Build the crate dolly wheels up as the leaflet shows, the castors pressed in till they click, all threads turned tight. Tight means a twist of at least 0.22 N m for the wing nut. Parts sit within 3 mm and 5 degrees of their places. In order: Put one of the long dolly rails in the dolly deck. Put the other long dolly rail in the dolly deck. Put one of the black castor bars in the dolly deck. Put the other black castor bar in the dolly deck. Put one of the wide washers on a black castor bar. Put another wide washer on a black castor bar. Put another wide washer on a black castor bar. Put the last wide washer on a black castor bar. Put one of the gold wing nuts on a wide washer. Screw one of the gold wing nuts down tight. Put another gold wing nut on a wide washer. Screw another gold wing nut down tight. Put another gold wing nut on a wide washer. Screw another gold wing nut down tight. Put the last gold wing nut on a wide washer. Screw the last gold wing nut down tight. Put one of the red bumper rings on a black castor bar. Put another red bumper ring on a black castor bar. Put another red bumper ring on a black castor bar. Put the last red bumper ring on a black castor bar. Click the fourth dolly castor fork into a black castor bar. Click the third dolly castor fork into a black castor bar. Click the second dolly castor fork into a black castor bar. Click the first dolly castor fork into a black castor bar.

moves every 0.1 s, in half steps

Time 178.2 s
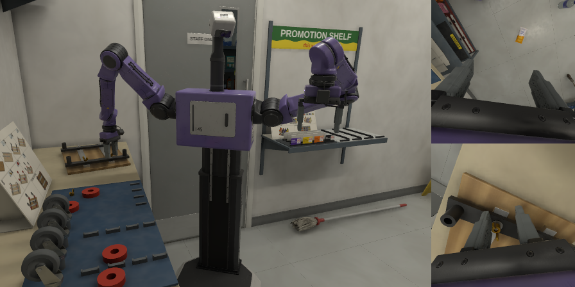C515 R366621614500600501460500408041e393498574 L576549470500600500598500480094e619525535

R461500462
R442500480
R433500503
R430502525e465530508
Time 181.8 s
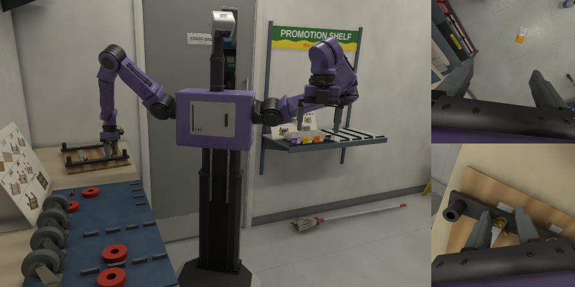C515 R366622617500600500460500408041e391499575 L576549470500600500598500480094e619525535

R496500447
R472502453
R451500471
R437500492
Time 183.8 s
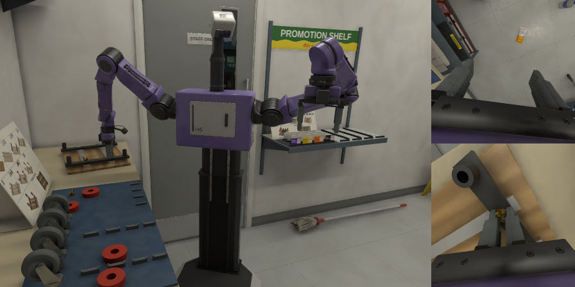C515 R362624622500600500514500401014e387502579 L576549470500600500598500480094e619525535

hold
hold
hold
R500504500500546500500
R500504500500590500500
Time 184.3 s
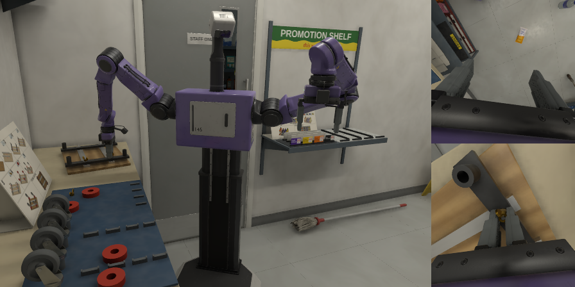C515 R362624622500600500511500401014e387502579 L576549470500600500598500480094e619525535

R500504500500626500500
R500504500500642500500
R500504500500646500500e490520469
R500504500500644500500
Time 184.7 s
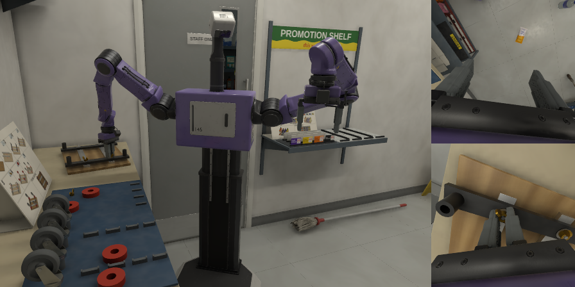C515 R362624622500600500452500412014e386504575 L576549470500600500598500480094e619525535

R500502500500626500500
R500502500500602500500
R500502500500566500500
R500502500500538500500
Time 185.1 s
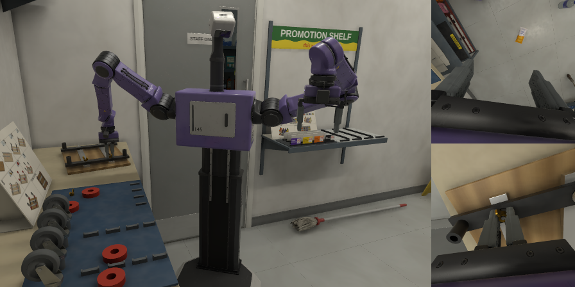C515 R362624622500600500408500462015e385506572 L576549470500600500598500480094e619525535

hold
hold
hold
hold
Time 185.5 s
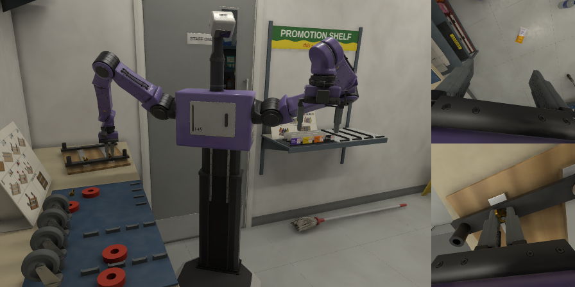C515 R362624622500600500405500468015e385506572 L576549470500600500598500480094e619525535

R500502500500504500533
hold
hold
hold
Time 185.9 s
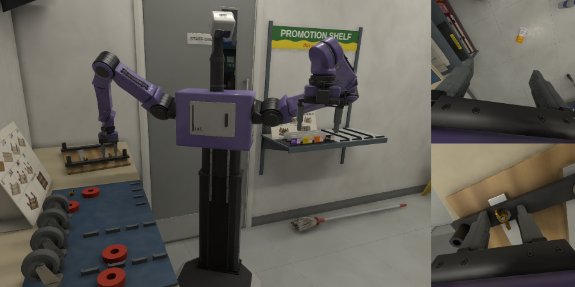C515 R362625622500600500405500469048e385507572 L576549470500600500598500480094e619525535

R500492500
R500478500
R500452500499496498500
R499426498496488498500
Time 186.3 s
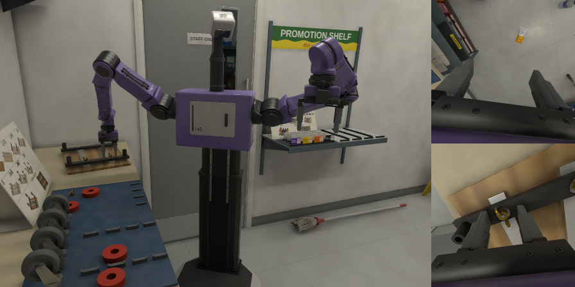C515 R362623622500600500405500469048e387505571 L576549470500600500598500480094e619525535

R496396495492474496500e549464471
R491372489487456493500e556458478
R482362481482444491507e556458486
R470368473482436487500
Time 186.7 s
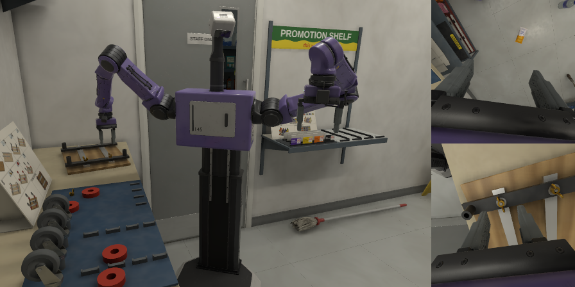C515 R361604621503600494413500451055e395499567 L576549470500600500598500480094e619525535

R455392464483436485500
R440424454485440484500
R428456445486446486500
R419482442489452486500
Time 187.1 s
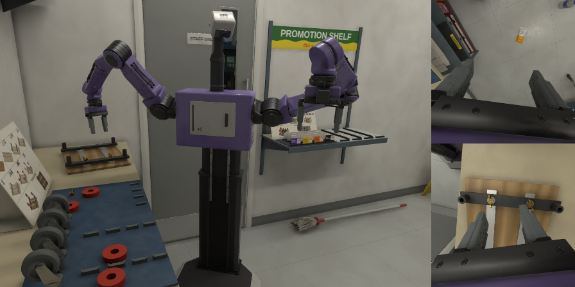C515 R354590615512599489431500428055e398496569 L576549470500600500598500480094e619525535

R427498448491462489500
R442506460494474492500
R462508472495484497500
hold
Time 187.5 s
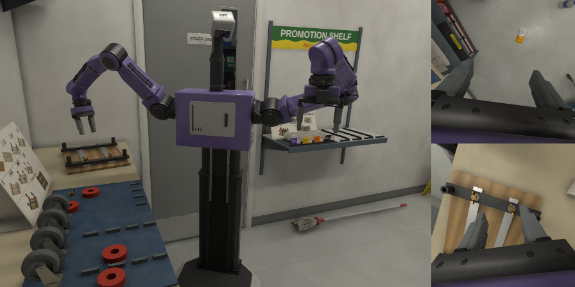C515 R342589607521597488448501415055e393498572 L576549470500600500598500480094e619525535

hold
hold
R500500500500500500500
hold
B500500501
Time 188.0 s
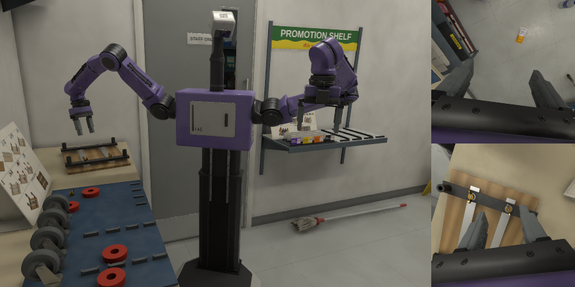C515 R341590606521597487449500414055e393498573 L576549470500600500598500480094e619525535

B503500507
B509500518
B517501533
R498500491 L501502494 B524501550
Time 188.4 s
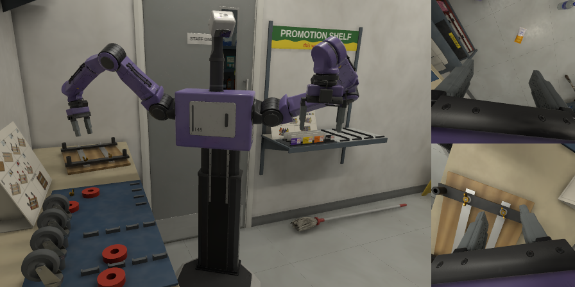C515 R341590598522597487452500413055e393498566 L579548470500600500599500483094e620525535

L505504493 B529502563
R501498492 B534503575
B538504584
R503498497e501504492 B540504587
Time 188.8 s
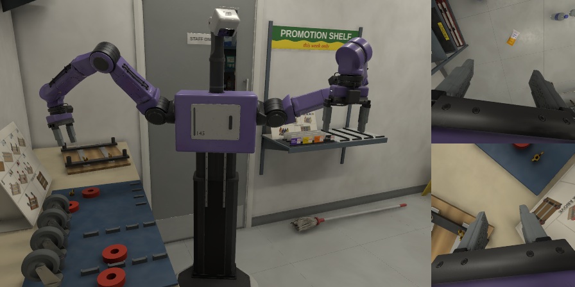C515 R341590555524597492468500405055e398498533 L599549472500600500600500501094e627525544

L503502500 B542505588
B543505587
B542505584
R503498500 B539505577
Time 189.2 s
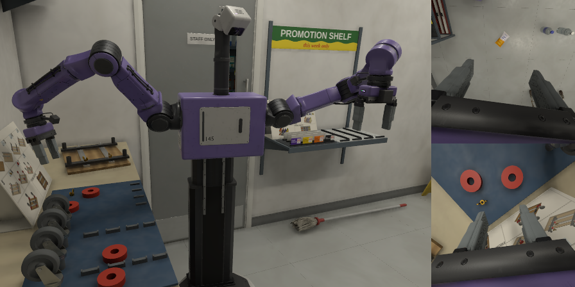C515 R351590507525597497488500401055e415499492 L621549480500600500598500522094e634525558

B536504570
L501498504 B531504559
R499500506 B525503547
R497500505 L497498500 B519503534
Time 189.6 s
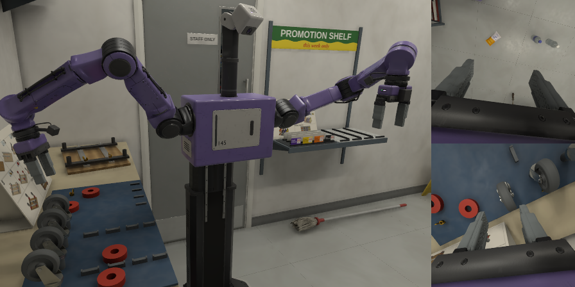C515 R372590462525597503510500400055e434499465 L642549492500600500591500542094e637525570

B513502520
hold
R494500505 L496498501
hold
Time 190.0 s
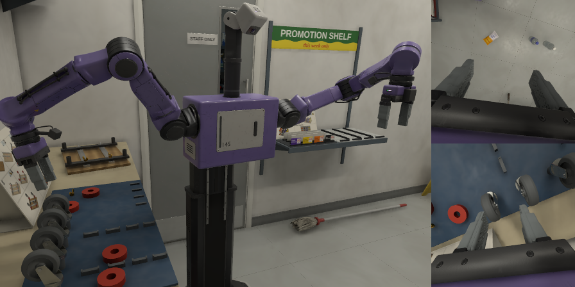C515 R377590455524597504513500401055e438499460 L645549493500600500589500545094e638525571

hold
hold
hold
R502500499
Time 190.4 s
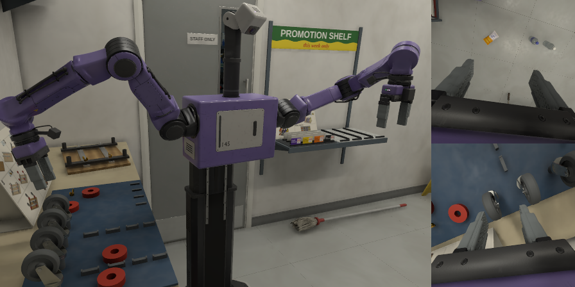C515 R376590455525597503513500401055e437499460 L645549494500600500589500545094e638525571

hold
hold
hold
hold
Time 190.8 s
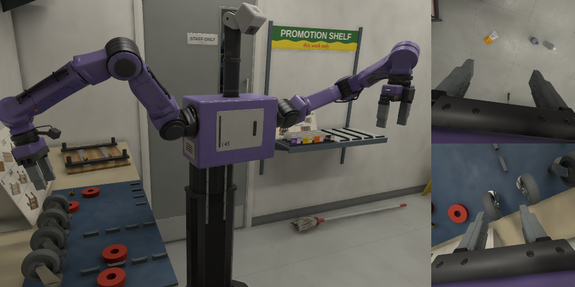C515 R376590455525597503513500401055e437499460 L645549494500600500589500545094e638525571

hold
R497496487500498500500 B500500500
R493492472500494497500
R487492446501486494500
